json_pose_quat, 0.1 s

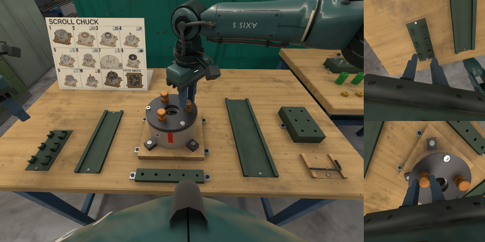R 479 -3 1021, -1 0 -100, -76 66 1, 24. L 409 443 1027, 1 0 -100, -49 -87 -1, 29. Base. Head 2 47. Camera 109 2 1332, 68 2 -73, 3 -100 0
{"right": {"position": [0.479, -0.003, 1.021], "rotation": [0.005, 0.415, -0.910, -0.002], "gripper": 0.024}, "left": {"position": [0.409, 0.443, 1.027], "rotation": [0.003, -0.967, 0.254, -0.006], "gripper": 0.029}, "base": [0.000, 0.000, 0.000], "head": [0.028, 0.820]}

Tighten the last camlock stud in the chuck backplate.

{"right": {"position": [0.478, -0.003, 1.021], "rotation": [0.002, 0.174, -0.985, 0.002], "gripper": 0.013}}
